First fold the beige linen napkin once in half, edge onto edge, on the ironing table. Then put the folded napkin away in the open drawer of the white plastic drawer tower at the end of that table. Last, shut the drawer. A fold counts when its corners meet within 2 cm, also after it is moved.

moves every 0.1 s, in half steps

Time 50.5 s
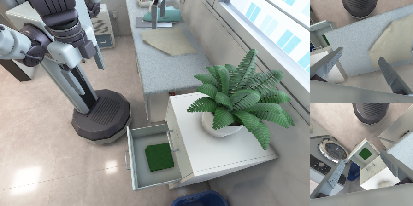C556 R451585329500600500534500594104e391516316 L506583418500600500534500594104e461512464

R498498502 L498500502
L500502506498506502500
L503508512496516504495
L506516521492532505500
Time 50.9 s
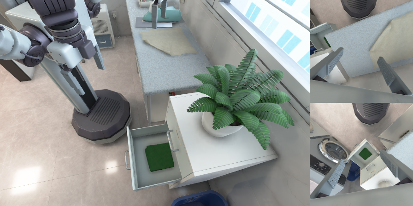C556 R451585329500600500534500594104e391516316 L506585419498600498540502591099e462513465

L512526529485546509496
L513532537481556509500
L515534539479560508496e540536557
L515534539479562506500e540540553
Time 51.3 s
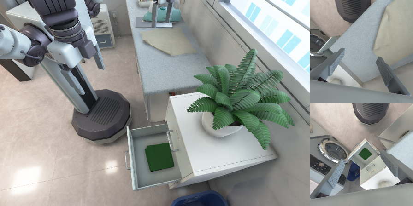C556 R451585329500600500534500594104e391516316 L509591426490599488571516568091e467517476

L515534537477560506496e538542547
L513534537476560504500e531538545
L513534537474560502497e531540543
L513532537472560500500e527540538
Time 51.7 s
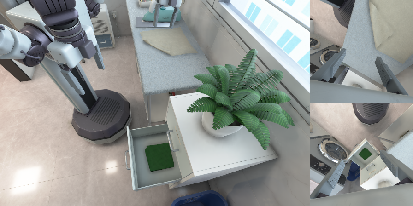C556 R451584329500600500534500594104e391516316 L513598433480595478592526530084e473525486

L515532537470560498496e527542532
L515534535470560496500e528544528
L513534535468558495496e524540522
L513534535468556493500e523538518
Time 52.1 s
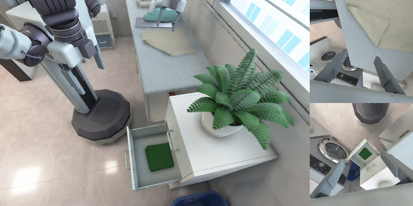C556 R451585329500600500534500594104e391516316 L516605440471590467596526486076e478533493

L513532537466554493497e521536514
L513532535465554491500e523536508
L513534535463554489496e524536502
L512536531465548487500e522536500
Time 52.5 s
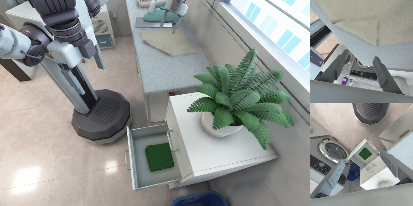C556 R451585329500600500534500594104e391516316 L519612447463583458584512448069e482540496

L510540527469540489497e522536498
L505550518479528492500e524544502
L501558508488514495500e526550506
L498554502
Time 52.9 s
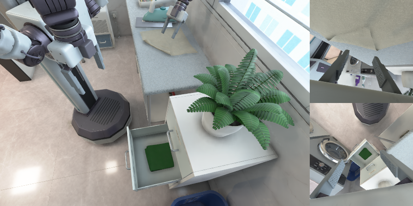C556 R451585329500600500534500594104e391516316 L520622450459579454575500434066e486548497

L496542500
L496524500
L496510500500500500497
L498500500
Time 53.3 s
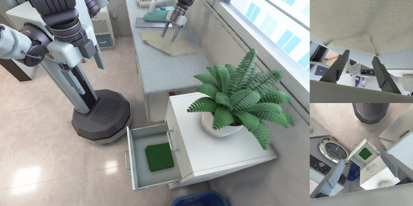C556 R451584329500600500534500594104e391516316 L520627451459579454575500433063e487553499

hold
R498500500
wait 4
L496496500
L494496500
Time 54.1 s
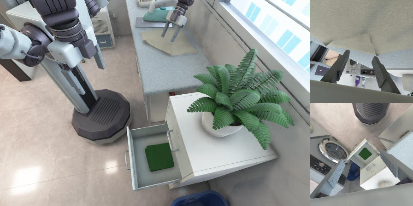C556 R451585329500600500534500594104e391516316 L520627451459579454575500434063e487553499

hold
hold
hold
L496508500500504500493
L494518502500506498480
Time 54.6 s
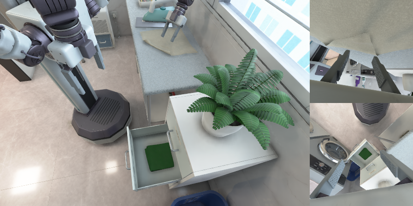C556 R451585329500600500534500594104e391516316 L520627451459579454574500433063e487553499

L494528502500508498500
L492534503500508500474e515524487
L492536503500510500500e517526483
L494534504500508500500
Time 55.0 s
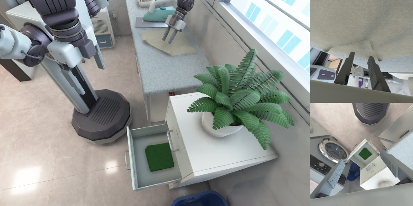C556 R451585329500600500534500594104e391516316 L519634451456579457570500429033e489557498

L496528502500506498500
L496522502
L496516500
L496512500
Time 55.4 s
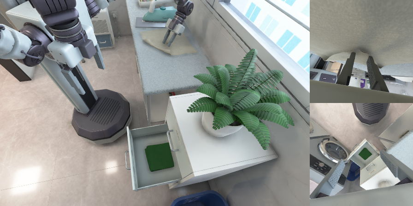C556 R451585329500600500534500594104e391516316 L518639452455579458568500427032e490559498

hold
hold
L498502500
hold
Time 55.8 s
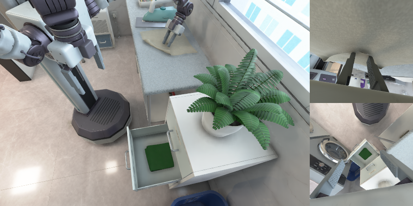C556 R451585329500600500534500594104e391516316 L518639452455579458568499427032e491560498

hold
L496504500500500500494
L496504500500500500490
hold
L496504498500500500490
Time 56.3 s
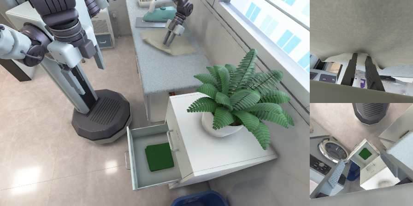C556 R451585329500600500534500594104e391516316 L518639451455579458568500427022e491560498

L496504498
L496504498500500500493
hold
L496504500500500500496
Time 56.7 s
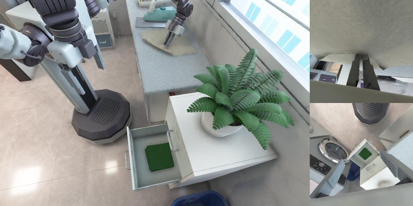C556 R451585329500600500534500594104e391516316 L518640451455579458568500427011e491560498

hold
L496504500
L496506500502500500495
hold
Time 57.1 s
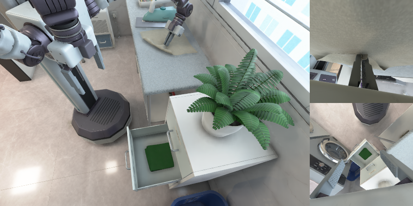C556 R451585329500600500534500594104e391516316 L518640451455579458568500427005e491560499

hold
L498502500
L498492500
L498480500
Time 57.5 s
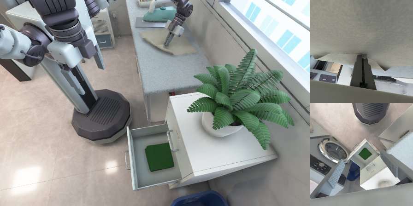C556 R451585329500600500534500594104e391516316 L518640451455579458568500427002e491560498

L496470500
L496468500
L496478500
hold
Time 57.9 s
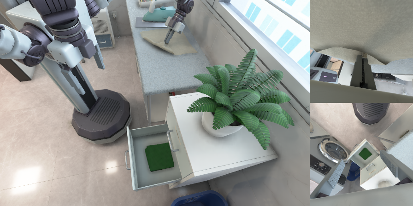C556 R451584329500600500534500594104e391516316 L518635451455579458568500427002e490557498

hold
hold
hold
L496494496505500492500
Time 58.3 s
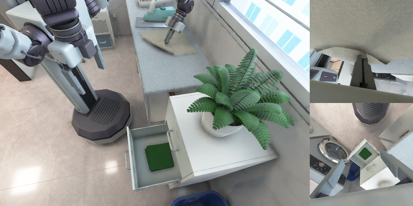C556 R451585329500600500534500594104e391516316 L518635451455579458568500427002e490557498

L495490494513500485500
L491484491524500476500
L489480489531500466500
L487478483533502461500
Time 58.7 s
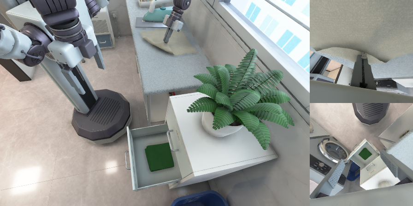C556 R451585329500600500534500594104e391516316 L517633449468590470568500427002e486552502

L487480483535502459500
L485484481537502459500
L482488476537500459500
L480490474535502459500e495450435
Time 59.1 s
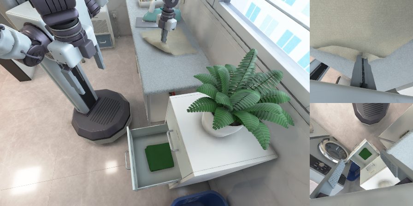C556 R451585329500600500534500594104e391516316 L514630446495600495567499426002e483544498

L480490474535502461500e497446415
L480490474535502461500e491438393
L478492474537502461500e484440370
L478496474537502459500e474444349
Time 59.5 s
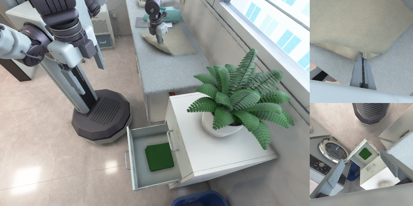C556 R451585329500600500534500594104e391516316 L510628440523596519566499425002e481532479

L478500474535500459500e467460331
L478502474535500459500e455474316
L478504474535502459500e451500307
L476506472535502459500e457536316
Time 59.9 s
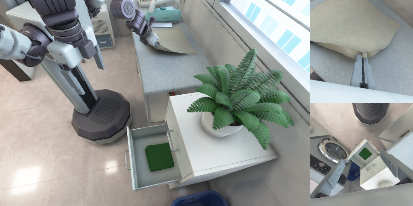C556 R451585329500600500534500594104e391516316 L506628435548578541565499424002e473526443

L472510470533502463500
L476512474526500470500
L482510480518500477500
L489506491509500487500
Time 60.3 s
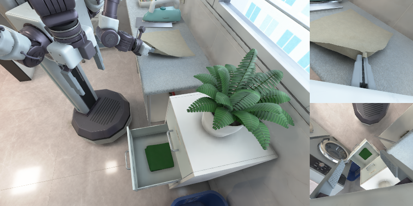C556 R451585329500600500534500594104e391516316 L502631429563556553565500424002e465537415

hold
hold
L500500504
hold
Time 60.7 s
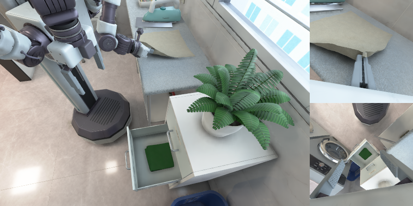C556 R451585329500600500534500594104e391516316 L502631429564554554564499424002e464539413

hold
hold
L500500504
L502500506
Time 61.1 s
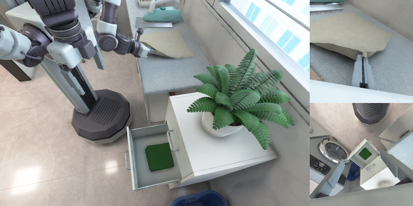C556 R451585329500600500534500594104e391516316 L502631429564554554565499424002e464539413

hold
hold
hold
L496500500500500500510
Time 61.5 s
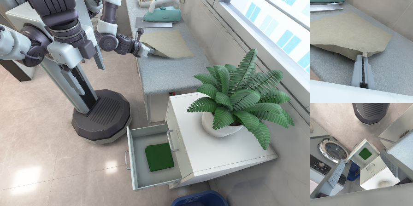C556 R451585329500600500534500594104e391516316 L502631429564554554565499424003e464539413

L496500500500500500517
L494502498
L493502493500500502517
L485504483493504509500
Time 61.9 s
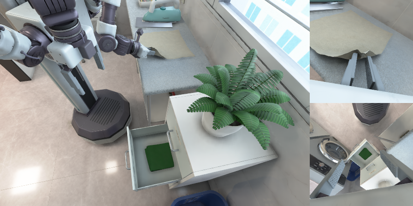C556 R451585329500600500534500594104e391516316 L501632428564555554564500423027e464539412

L476502470487506517515e490466521
L469498461480508524500e477440534
L465492455477510530510e480434549
L469486459478510528500e495446560
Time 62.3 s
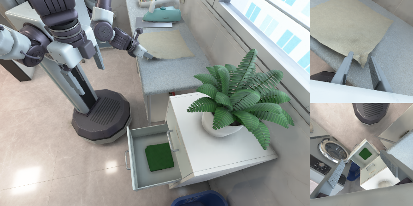C556 R451585329500600500534500594104e391516316 L495631420556572542560500420043e461530419

L476484468482508525500
L487488483
L495494494496502506500
hold
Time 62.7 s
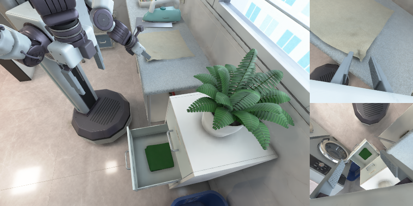C556 R451585329500600500534500594104e391516316 L493629416551579535557500418043e461525426

hold
hold
L511492507
L527480508
